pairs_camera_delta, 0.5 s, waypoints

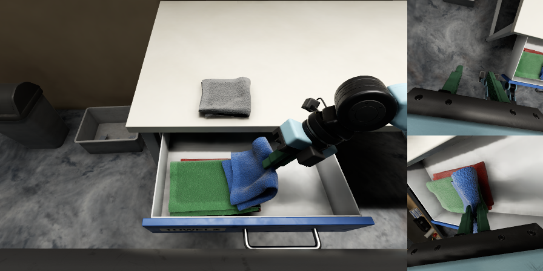R 156 67 446, -45 57 69, 89 26 36, 9. L -339 -11 266, 0 41 91, 100 1 0, 49. Base. Head 0 56. Camera 1203, 0 -56 -83

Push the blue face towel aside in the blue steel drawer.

R: position x=+63 y=+18 z=+23 rotation rx=+4.1 ry=+2.3 rz=-0.8 grip=-3 | L: position x=+0 y=+0 z=+0 | head pan=+0.1 tilt=+0.0
